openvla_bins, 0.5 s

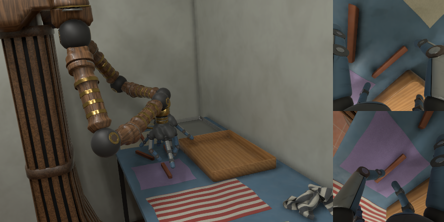R -6 225 1649, 8 96 26, 97 -14 21, 34, tips 0 -27 179, 146 0 157, 0 27 179, -146 0 158. L 3 186 1911, 7 96 27, -20 -25 95, 184, tips 0 102 179, 144 0 159, 0 -102 179, -146 0 158. Base. Camera 725, -8 -96 -26

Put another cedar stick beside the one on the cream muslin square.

128 128 128 128 128 128 44 128 128 128 128 128 128 128 128 128 128 128 128 129 133 128 128 128 128 240 128 128 128 128 128 128 128 128 128 128 128 128 128 128 128
